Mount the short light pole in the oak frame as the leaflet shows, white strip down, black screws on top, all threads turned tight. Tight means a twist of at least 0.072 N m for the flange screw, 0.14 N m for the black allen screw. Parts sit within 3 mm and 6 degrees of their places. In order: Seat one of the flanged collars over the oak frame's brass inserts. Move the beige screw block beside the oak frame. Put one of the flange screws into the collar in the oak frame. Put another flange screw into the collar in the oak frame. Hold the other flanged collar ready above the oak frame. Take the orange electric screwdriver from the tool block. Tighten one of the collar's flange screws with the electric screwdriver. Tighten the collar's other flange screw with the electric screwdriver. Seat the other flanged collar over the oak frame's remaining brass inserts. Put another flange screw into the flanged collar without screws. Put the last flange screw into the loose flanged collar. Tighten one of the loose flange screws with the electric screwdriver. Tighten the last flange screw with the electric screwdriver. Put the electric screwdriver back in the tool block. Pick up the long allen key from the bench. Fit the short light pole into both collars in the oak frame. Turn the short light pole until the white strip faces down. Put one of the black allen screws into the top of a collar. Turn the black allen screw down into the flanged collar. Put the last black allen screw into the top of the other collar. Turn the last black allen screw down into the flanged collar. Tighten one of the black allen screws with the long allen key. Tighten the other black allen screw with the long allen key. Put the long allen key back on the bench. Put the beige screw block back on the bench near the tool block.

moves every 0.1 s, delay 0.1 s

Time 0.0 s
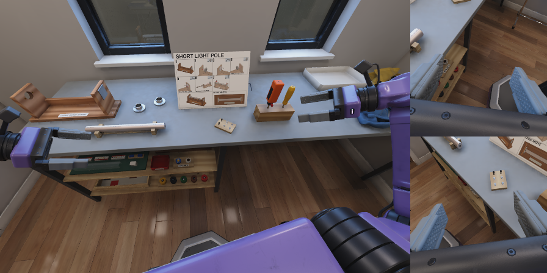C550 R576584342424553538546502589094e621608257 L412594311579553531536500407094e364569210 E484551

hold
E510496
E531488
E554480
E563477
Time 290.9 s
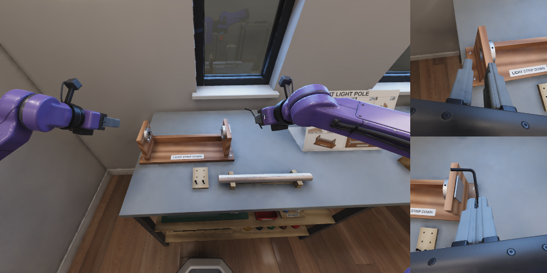C545 R547589355483571568597500525003e619552262 L418589352519571568596500473020e364574246 E500545

R501500500 L501500500500500501518 B500500500
R504501499499497503500 L507502498502498505500
R509502497498493507500 L515505496503497510533
R518504495496487513500 L527509493506494519500
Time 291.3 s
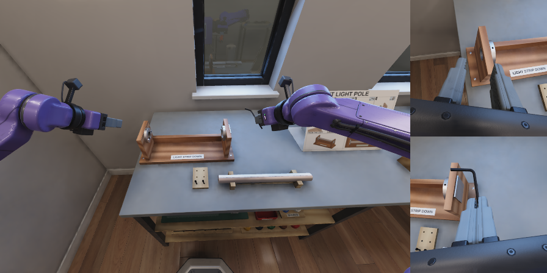C545 R547589355481571568597501526003e620553261 L418589351518571569596502473038e364573246 E500545

R527505493496484516500 L538511491508491527515
R536506493497486515500 L547513489511489533500
R543507493499491509500 L552513487511489534500
R552509494501501498500 L553513486510493531500
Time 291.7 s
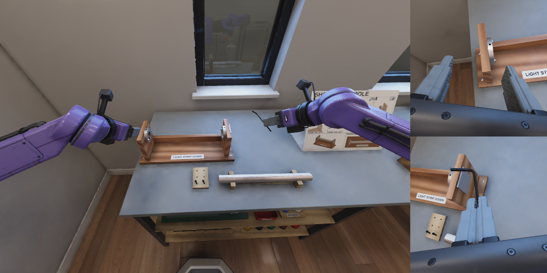C545 R556591353458568560589519541003e627565252 L431593348489565575593534485070e369565258 E500545

R557510494503511489500 L554513486506498527500
R555509494504516484500 L557515485499505520500
R546508495504516485500 L560517485494511514500
R530504497502511489500 L561519484489515509500
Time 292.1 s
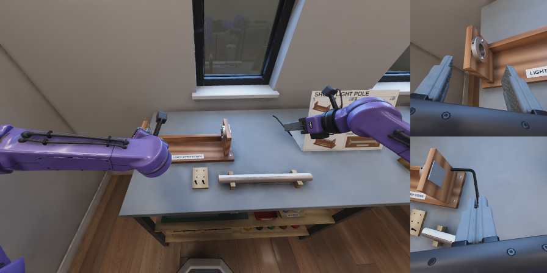C545 R576595350468570564593511534003e630575241 L451598343465549580575565492070e392546281 E500545

R516502499501506493500 L561520485488517507500
L561520485487518507500e539506524
L561520484487518507500e540509523
R500500500500501500500 L562520484487518507500
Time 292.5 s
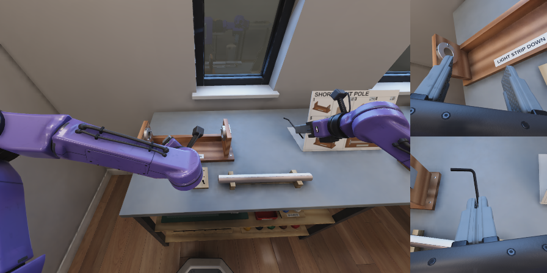C545 R584596349482571568597500525003e631577239 L474606337475556579563571469070e410544292 E500545

L562520484487518506500
R500500500 L562520484487518506500
L561520484487518507500
L561519483487518507500
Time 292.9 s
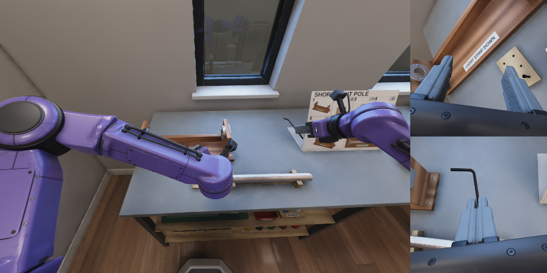C545 R584597349483571568597500524003e631577239 L497614330486567573547569445070e426548299 E500545

L561519483487518507500
L562519483487518506500
L561519484487517506500
L559518484488517506500
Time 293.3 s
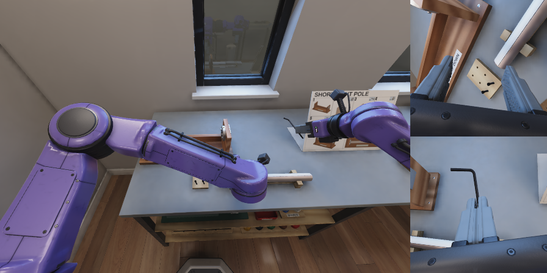C545 R584596349483571568597500524003e631577239 L520621323493577563526563426070e444554301 E500545

L554517485489516505500
L542513488491513504500
L529508493493509502500
L515503497
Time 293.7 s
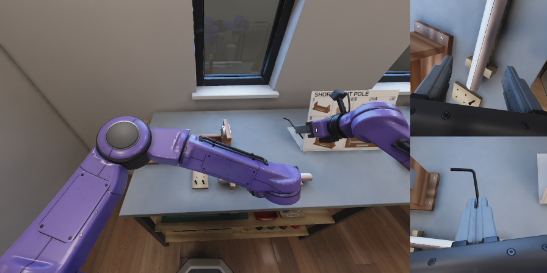C545 R584596349483571568597500524003e631577239 L540628317498585553505553415070e460561299 E500545

hold
hold
L500500501500501500500
hold
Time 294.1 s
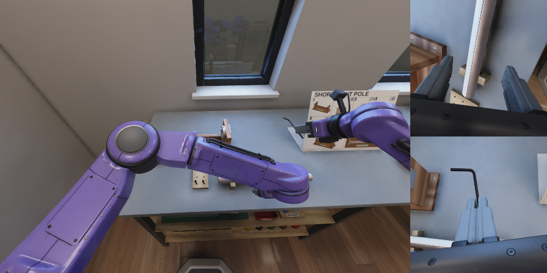C545 R584596349483571568597500524003e631577239 L544629316499587550502550413070e463562298 E500545

L500500500
hold
L499502501500500500483
L499507505
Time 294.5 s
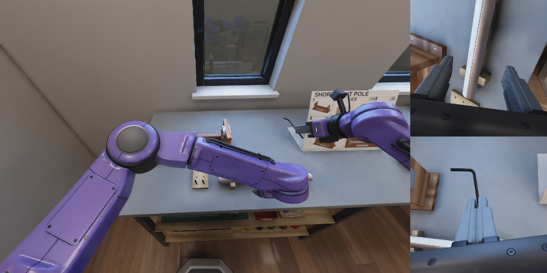C545 R584596349483571568597500524003e631577239 L544629316499587550501550413070e463562298 E500545

L499516510500499500476
L499525516
L499532519
L499535521
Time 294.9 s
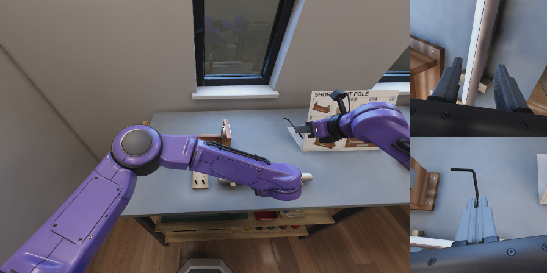C545 R584596349483571568597500524003e631577239 L543636321499587550501550413046e463565299 E500545

L499532519
L499526516
L499518511
L499511507
